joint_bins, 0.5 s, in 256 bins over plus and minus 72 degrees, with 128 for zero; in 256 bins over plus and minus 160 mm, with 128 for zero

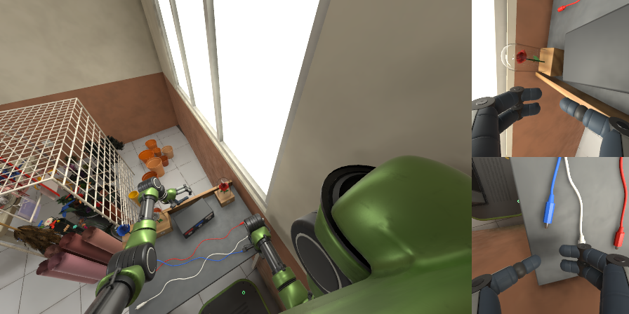R joints 6 -24 107 -5 -112 -4, 267 -255 827, 18 -5 -98, 98 -2 18, 24, tips 0 -21 129, 12 20 131, -12 20 131. L joints -12 36 48 17 -85 -79, 646 -45 960, -3 -83 -55, -6 55 -83, 24, tips 0 21 130, 12 -20 131, -12 -20 130. Torso joints 754. Base. Camera 103 -41 1761, 60 -35 -72, -50 -87 0

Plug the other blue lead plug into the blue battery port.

109 127 128 150 134 170 50 128 128 128 128 128 128 128 128 128 128 128 129 128 128 128 49 128 128 128 128 128 128 128 128 128 128 128 128 128
